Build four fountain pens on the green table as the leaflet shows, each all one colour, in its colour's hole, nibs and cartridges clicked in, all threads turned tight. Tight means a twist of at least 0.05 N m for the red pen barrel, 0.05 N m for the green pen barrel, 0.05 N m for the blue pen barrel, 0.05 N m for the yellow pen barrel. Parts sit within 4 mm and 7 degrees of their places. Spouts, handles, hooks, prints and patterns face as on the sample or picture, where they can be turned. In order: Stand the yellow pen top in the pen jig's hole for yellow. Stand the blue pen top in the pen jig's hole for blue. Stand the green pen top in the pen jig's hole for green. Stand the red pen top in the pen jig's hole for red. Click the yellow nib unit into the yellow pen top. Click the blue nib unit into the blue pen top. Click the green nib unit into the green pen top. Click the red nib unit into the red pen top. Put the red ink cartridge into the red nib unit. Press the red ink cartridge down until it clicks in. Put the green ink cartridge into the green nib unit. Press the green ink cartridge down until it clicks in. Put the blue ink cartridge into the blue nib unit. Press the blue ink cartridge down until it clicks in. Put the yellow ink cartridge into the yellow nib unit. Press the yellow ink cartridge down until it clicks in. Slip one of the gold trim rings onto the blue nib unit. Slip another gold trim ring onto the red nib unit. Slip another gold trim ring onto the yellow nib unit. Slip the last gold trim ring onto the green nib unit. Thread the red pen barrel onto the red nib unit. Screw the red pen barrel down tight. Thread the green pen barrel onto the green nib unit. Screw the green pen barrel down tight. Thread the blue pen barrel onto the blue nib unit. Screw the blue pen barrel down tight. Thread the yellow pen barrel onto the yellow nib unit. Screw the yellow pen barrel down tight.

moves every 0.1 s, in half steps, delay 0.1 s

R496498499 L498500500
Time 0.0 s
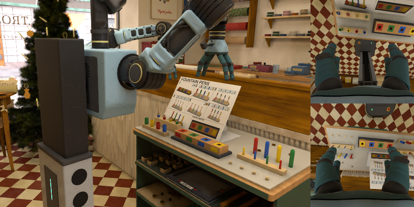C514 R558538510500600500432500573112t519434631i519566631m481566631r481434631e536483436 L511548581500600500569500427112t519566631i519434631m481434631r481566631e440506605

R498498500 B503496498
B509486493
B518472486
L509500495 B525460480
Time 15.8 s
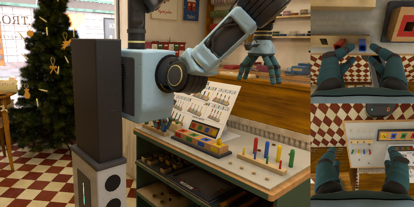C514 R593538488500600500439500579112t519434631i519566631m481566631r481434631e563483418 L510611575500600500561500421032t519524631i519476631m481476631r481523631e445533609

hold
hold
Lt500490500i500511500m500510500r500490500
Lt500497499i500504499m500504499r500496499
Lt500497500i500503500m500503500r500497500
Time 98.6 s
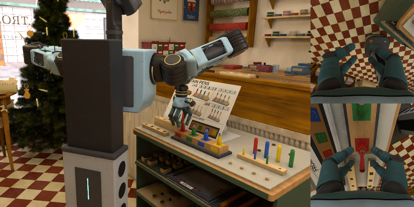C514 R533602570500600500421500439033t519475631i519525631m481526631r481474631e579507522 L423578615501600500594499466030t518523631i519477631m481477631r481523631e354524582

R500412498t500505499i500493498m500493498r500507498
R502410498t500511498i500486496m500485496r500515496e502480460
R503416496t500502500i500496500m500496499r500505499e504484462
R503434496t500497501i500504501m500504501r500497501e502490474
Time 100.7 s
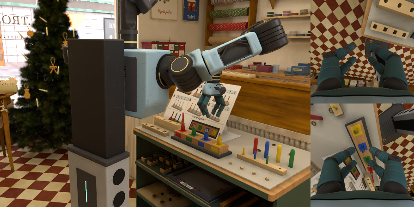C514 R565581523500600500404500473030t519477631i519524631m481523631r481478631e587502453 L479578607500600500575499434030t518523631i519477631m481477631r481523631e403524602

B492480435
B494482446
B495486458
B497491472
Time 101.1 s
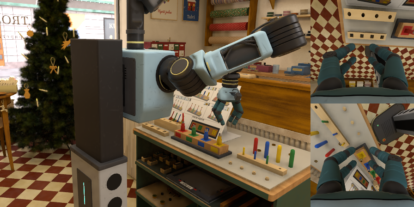C514 R573581500500600501401500489030t519477631i519524631m481523631r481478631e583502428 L502578596500600500563500422030t518523631i519477631m481477631r481523631e425524604

B499496486
hold
hold
hold
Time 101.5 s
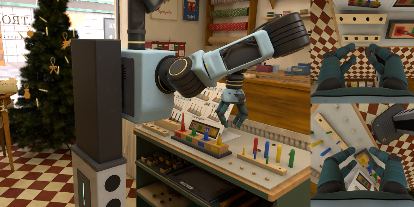C514 R574581497500600500400500491030t519477631i519524631m481523631r481478631e582502424 L505578595500600499561499421030t518523631i519477631m481477631r481523631e429524604

hold
hold
hold
R505498497500502500500
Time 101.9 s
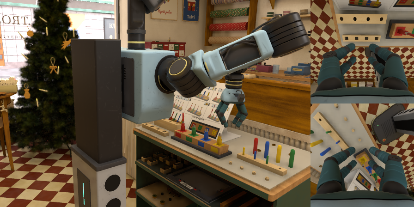C514 R574581497500600500400500491030t519477631i519524631m481523631r481478631e582502424 L505578595500600500561499421030t518523631i519477631m481477631r481523631e429524604

R513496492500506498500
R527492484501512496500e491496482
R540488476501520494500e486492474
R551486467503526494500e479492464
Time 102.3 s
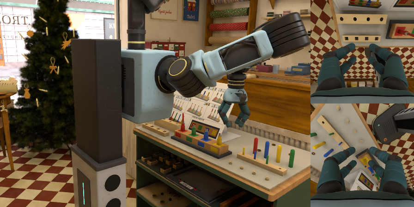C514 R578580495501600500400501497030t519477631i519524631m481523631r481478631e580502422 L505578595500600499561499421030t518523631i519477631m481477631r481523631e429524604

R561482459503532492500e476496456
R568480452505538493500e471500449
R573478442505542493500e468506443
R574480436509546495500e465514438
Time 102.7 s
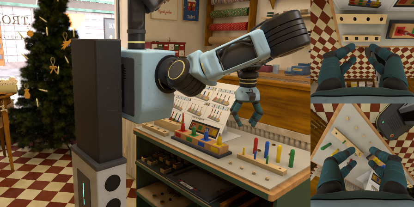C514 R589577488505600503402504518030t519477631i519524631m481523631r481478631e576502413 L505578595500600499561499421030t518523631i519477631m481477631r481523631e429524604

R571482432510548498500e463524436
R565488433514550502500e465534436
R556496436515550506500e468544441
R547506442517548511500e473554447
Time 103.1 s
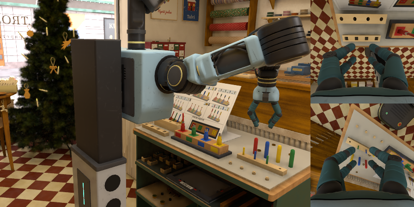C514 R600575477506599509411501545030t519477631i519524631m481523631r481478631e570508401 L505578595500600499561499421030t518523631i519477631m481477631r481523631e429524604

R537516453518542513500e480564457
R527524470520538515500e489576466
R518530491519532519500e499578478
R507536509517524521500e512586490
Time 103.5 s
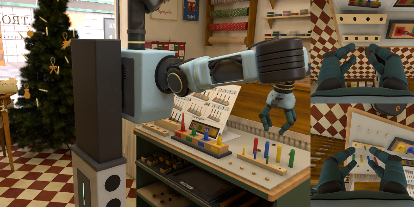C514 R606578471500598520424487563030t519477631i519524631m481523631r481478631e567519394 L505578595500600499561499421030t518523631i519477631m481477631r481523631e429524604

R500538528515516520500e525580508
R495536546511508520500
R491532557508502517500e539560534 Le502500498
R491526563504498515500e544546545 Le502500498
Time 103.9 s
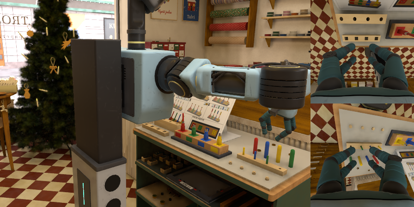C514 R606585477489595528431473567030t519477631i519524631m481523631r481478631e571532397 L505578595500600500561499421030t518523631i519477631m481477631r481523631e429524604

R490518567499494510500e547528550
R491512563493492505500e548514556
R493506558490490500500e548498560
R499500548486490496500e544482557
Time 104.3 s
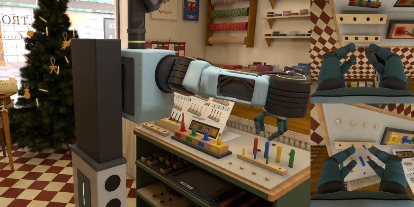C514 R604588488484595525430471565030t519477631i519524631m481523631r481478631e579536406 L505578595500600500561500421030t518523631i519477631m481477631r481523631e429525604

R505496537483490491500e538472556
R512492528479492489500e532464553 Le500496500
R517488519480494487500e525458548 Le502498500
R523484509480498485500e520454543
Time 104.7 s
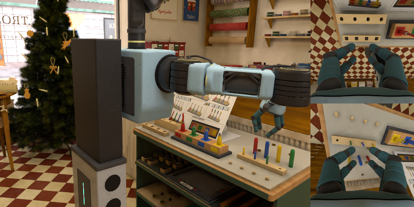C514 R606587494487598514425481564030t519477631i519524631m481523631r481478631e585531415 L505578595500600500561499421030t518523631i519477631m481477631r481523631e429524604

R524482502482500483500e513456534
R523482495482500485500e508462526
R521482493486500486500e506464525
R519484493488500488500e503468519
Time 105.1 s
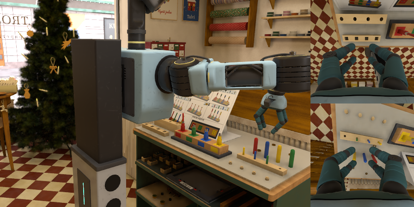C514 R611584494496600504424494565030t519477631i519524631m481523631r481478631e587524420 L505578595500600500561499421030t518523631i519477631m481477631r481523631e429524604

R513488494
R507492497495502495500
hold
R500498498
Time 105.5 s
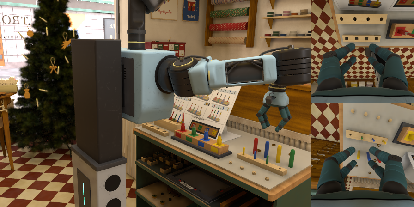C514 R613583493500600500424500566030t519477631i519524631m481523631r481478631e587521421 L505578595500600499561499421030t518523631i519477631m481477631r481523631e429525604

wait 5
R498498500
hold
hold
R498512500i500499500m500499500r500501500
R498528500t500504499i500493498m500492498r500507498
R496558499t500503500i500496500m500497500r500503500
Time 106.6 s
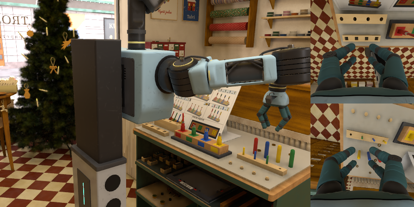C514 R613584493500600500425500566030t519477631i519523631m481523631r481478631e587521422 L505578595500600499561499421030t518523631i519477631m481477631r481523631e429525604

R498582500t500505499i500493498m500493498r500507498
R498600498t500499501i500501501m500501501r500499501
R498606498t500505499i500492498m500491498r500508498
R498596498t500499501i500502501m500502501r500498501e508524515
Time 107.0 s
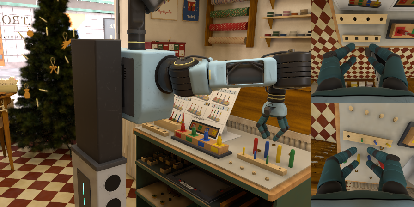C514 R613597493500600500425500566021t519481631i519518630m481518630r481483630e588526423 L505578595500600500561499421030t518523631i519477631m481477631r481523631e429525604

R498582498e508520517
R498558498e506512515
R498540500t500499500r500497501
R498524500
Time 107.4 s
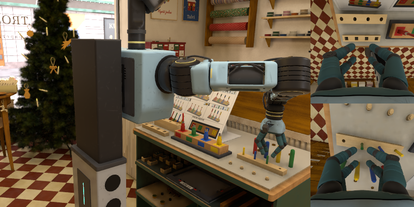C514 R613611493500600500425500566022t519480631i519519631m481518631r481482631e589529426 L505578595500600500561499421030t518523631i519477631m481477631r481523631e429524604

R498514500
R498508498
hold
hold
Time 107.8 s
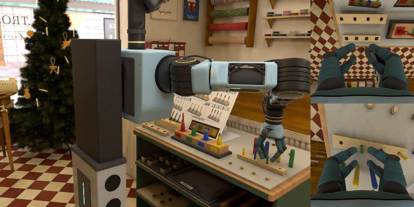C514 R613614493500600500425500566023t519480631i519519631m481519631r481481631e590529426 L505578595500600499561499421030t518523631i519477631m481477631r481523631e429524604

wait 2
R498498498t500505500i500495500m500495500r500505500
R498496498
R498498498t500505500m500495500r500505500
Rt500505500i500495500m500495500r500505500
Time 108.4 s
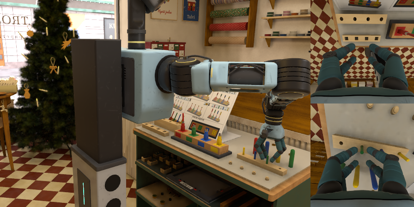C514 R613613493500600500425500566015t519484631i519516631m481515631r481484631e589529426 L505578595500600499561499421030t518523631i519477631m481477631r481523631e429524604

Rt500505500i500495500m500495500r500505500
R498500498t500505500m500495500r500505500
Rt500505500i500495500m500495500r500505500
Rt500505500i500495500m500495500r500505500
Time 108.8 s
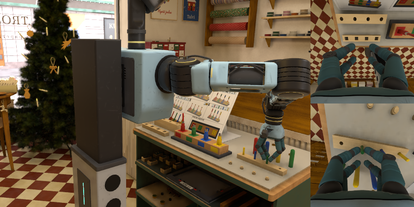C514 R613614493500600500425500566006t519490631i519512631m481510631r481490631e589529426 L505578595500600499561499421030t518523631i519477631m481477631r481523631e429524604

Rt500499500i500501500m500495500r500505500
Rt500502499i500497499m500498499r500502499
R498496500i500496498
R498490500t500504499i500495499m500498499r500502499
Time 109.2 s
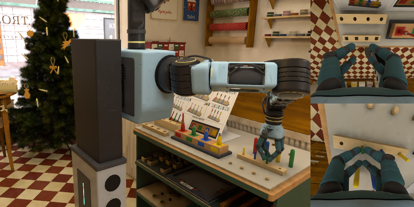C514 R613614493500600500425500566005t519491631i519511632m481507631r481493631e589529426 L505578595500600499561499421030t518523631i519477631m481477631r481523631e429524604

R498486500r500502499
R498486498
R498490498i500495498
hold
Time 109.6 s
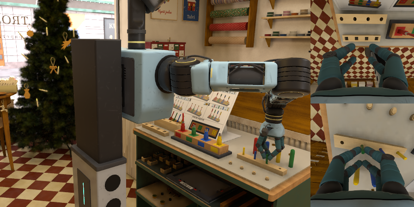C514 R612612493500600500425500566004t519491632i519511632m481507631r481493631e589529425 L505578595500600499561499421030t518523631i519477631m481477631r481523631e429524604

hold
hold
R498484500
R498466500
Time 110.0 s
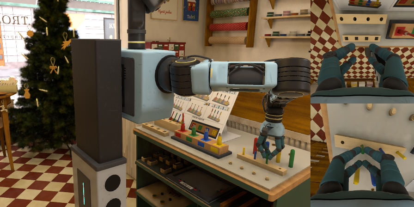C514 R612611493500600500425500566004t519491632i519511632m481507631r481493631e589529425 L505578595500600499561499421030t518523631i519477631m481477631r481523631e429524604

R498436498
R498412500500498500500
R491392507500496500500
R482386515500492500500
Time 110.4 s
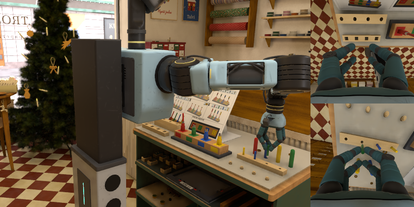C514 R612598493500600500424500565004t519491632i519511632m481507631r481493631e588525423 L505578595500600499561499421030t518523631i519477631m481477631r481523631e429524604

R460400536500484500500e501464518
R438422560500474500500e507462537
R411452584498464500500
R392476603500456502500
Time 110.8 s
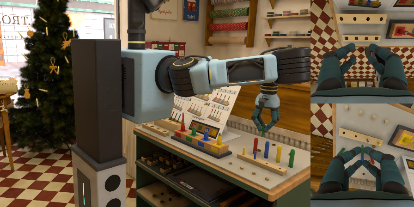C514 R604584502501600500416500555004t519491632i519511632m481507631r481493631e589519427 L505578595500600500561500421030t518523631i519477631m481477631r481523631e429524604

R380492613500452502500
R375498617500450502500
R373500616502448500500e501482628
R371500616502448500500
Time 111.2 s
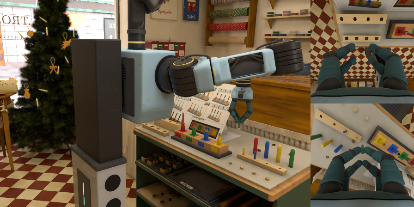C514 R584583521501600499404501529004t519491632i519511632m481507631r481493631e591516446 L505578595500600500561500421030t518523631i519477631m481477631r481523631e429524604

R371500616502448502500
R374500615502448502500
R376500613502450502500
R381500607502452500500
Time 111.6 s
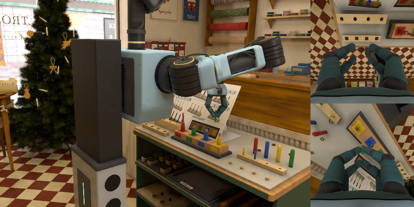C514 R563583541500600499400500500004t519491632i519511632m481507631r481493631e586515470 L505578595500600500561499421030t518523631i519477631m481477631r481523631e429524604

R397502592502458500500
R417504570504466501500
R447510545504478503500
R472514522
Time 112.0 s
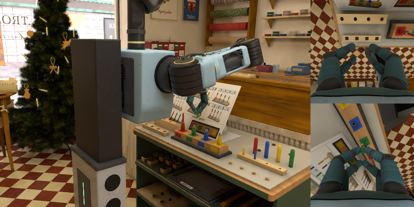C514 R549583554501600499402501480004t519491632i519511632m481507631r481493631e580516483 L505578595500600499561499421030t518523631i519477631m481477631r481523631e429524604

R491514509
R496510501502498500500
R498506500
hold
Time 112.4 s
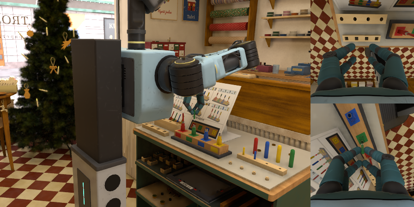C514 R546586556500600500403500476004t519491632i519511632m481507631r481493631e577518487 L505578595500600499561499421030t518523631i519477631m481477631r481523631e429524604

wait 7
R501500496
hold
hold
R501506496498500502500t500506498i500491496m500494497r500506497
R503512496497500504500i500489496m500493497r500508497
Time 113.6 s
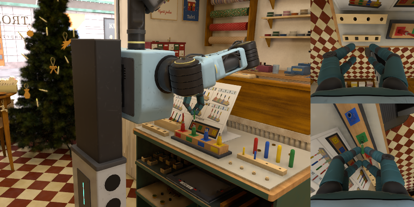C514 R547586556500600500403500476004t519491632i519511632m481507631r481493631e578518487 L505578595500600499561499421030t518523631i519477631m481477631r481523631e429524604

R503518496
R501522496t500506497m500493497r500507497
R501520496
R499518496
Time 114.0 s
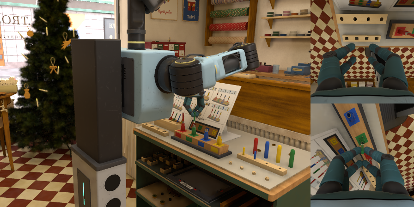C514 R547589556498600499403498476003t519491632i519510632m481506631r481494631e578520487 L505578595500600499561499421030t518523631i519477631m481477631r481523631e429525604

R498514498
R498510498
R500506498
R500504498500500500500
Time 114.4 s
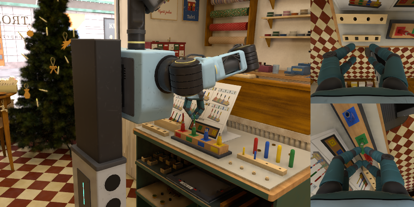C514 R547591556498600499403498476002t519492631i519510632m481506631r481494631e578521488 L505578595500600499561499421030t518523631i519477631m481477631r481523631e429524604

hold
hold
R499504496500484500500t500507498i500487494m500491496r500509496
R497508493500468500500t500512495i500480490m500484492r500516492
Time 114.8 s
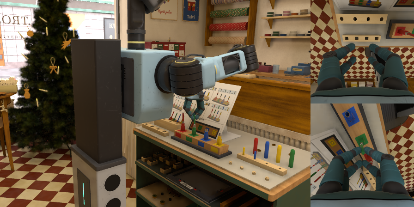C514 R547591556498600498403498476002t519492631i519510632m481506631r481494631e578521488 L505578595500600499561499421030t518523631i519477631m481477631r481523631e429524604

R495510493500456500500t500515493i500476486m500480488r500520488
R495510493502452500500i500476487m500480488
R493510495502452500500
R493510493502454500500
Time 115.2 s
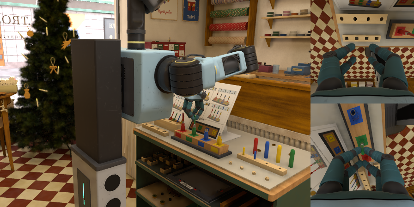C514 R546592555499600498411498454001t519492631i519509631m481505630r481495630e578522488 L505578595500600499561499421030t518523631i519477631m481477631r481523631e429524604

R495508495500468500500
R499508496500482500500
hold
hold
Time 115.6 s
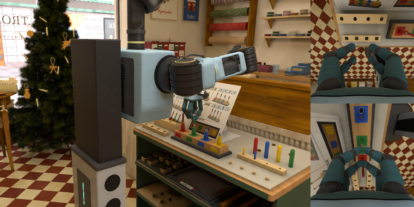C514 R545593555499600498420498439001t519492631i519509631m481505630r481495630e578523488 L505578595500600499561499421030t518523631i519477631m481477631r481523631e429524604

hold
R499502496t500511495i500482491m500485492r500515492
R501500496t500504499i500494498m500495498r500505498
Rt500499500i500501500m500501500r500499500
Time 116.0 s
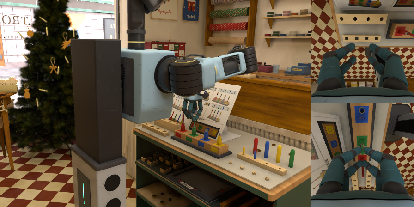C514 R545592555499600498421498439001t519492631i519510631m481505630r481495630e578522488 L505578595500600499561499421030t518523631i519477631m481477631r481523631e429524604

Rt500497500i500503500m500503500r500497500
R498504498t500495500i500504500m500505500r500495500
R498506498t500483499i500516499m500517500r500483500
R498512498t500472499i500527499m500528500r500472500
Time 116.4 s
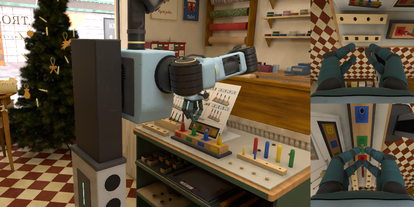C514 R545593555499600498421498439010t519488631i519514631m481509631r481491631e578523488 L505578595500600499561499421030t518523631i519477631m481477631r481523631e429525604

R499516496t500470500i500529500m500532501r500468501
R499524496502500500500m500524500r500476500
R498528498
R498530498
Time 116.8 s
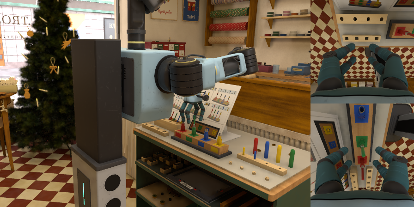C514 R545596555499600498421498439069t519457631i519542631m481540632r481460632e578524488 L505578595500600499561499421030t518523631i519477631m481477631r481523631e429524604

R498530498502500498500
R498530498
R498530498r500499500e497508504
R500528498
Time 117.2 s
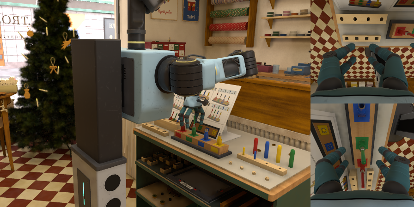C514 R545601555500600499421499439073t519455631i519544631m481544631r481456631e578527489 L505578595500600499561499421030t518523631i519477631m481477631r481523631e429525604

R500524498502500500500
R500518498
R499512496
hold
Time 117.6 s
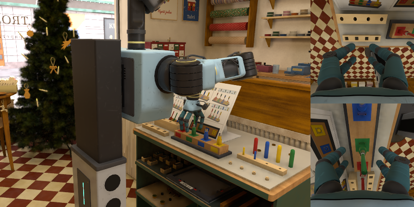C514 R545605555500600500421499439073t519455631i519544631m481544631r481456631e577528489 L505578595500600499561499421030t518523631i519477631m481477631r481523631e429525604

R499504496
hold
R500500498
hold
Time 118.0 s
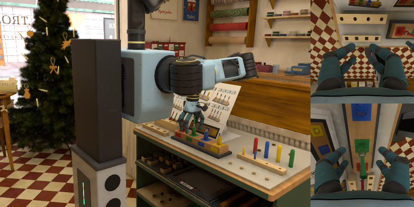C514 R545606555500600500421499439073t519455631i519544631m481544631r481456631e577528489 L505578595500600499561499421030t518523631i519477631m481477631r481523631e429525604

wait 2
R499508496
R497516493
R497522493
R499520494
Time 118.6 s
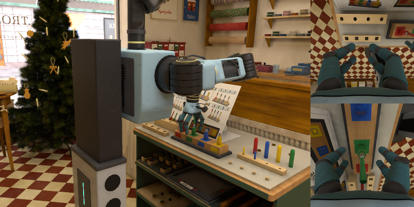C514 R545608555500600500421499439073t519455631i519544631m481544631r481456631e577529490 L505578595500600499561499421030t518523631i519477631m481477631r481523631e429525604

R499516496
R500510498
R500504500
R502504502
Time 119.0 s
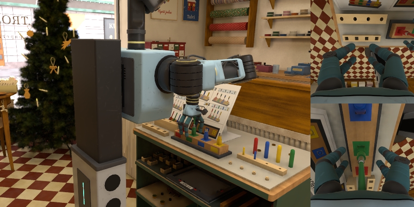C514 R545610555500600500421500439073t519455631i519544631m481544631r481456631e577530490 L505578595500600499561499421030t518523631i519477631m481477631r481523631e429524604

R500508500
R500514498
R501520496
R501524496
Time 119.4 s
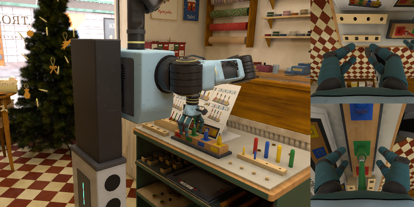C514 R545611555500600500421500439073t519455631i519544631m481544631r481456631e577530490 L505578595500600499561499421030t518523631i519477631m481477631r481523631e429524604

R503526496
R503528496502500500500
hold
hold
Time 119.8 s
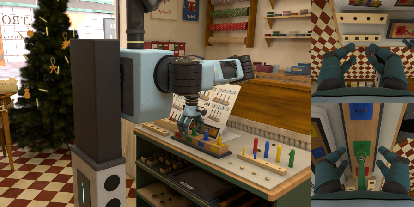C514 R545611555501600499421501439073t519455631i519544631m481544631r481456631e576531491 L504578595501600500561499421030t518523631i519477631m481477631r481523631e429524605

hold
R503526496
R502526498
R502526500
R502526500
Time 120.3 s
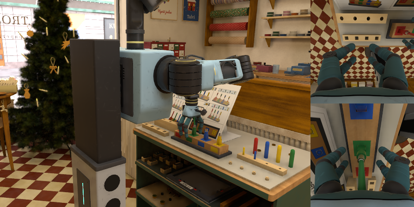C514 R545612555502600499421501439073t519455631i519544631m481544631r481456631e576531491 L504578595501600500561499421030t518523631i519477631m481477631r481523631e429524605

hold
hold
hold
R500526498
R500526502
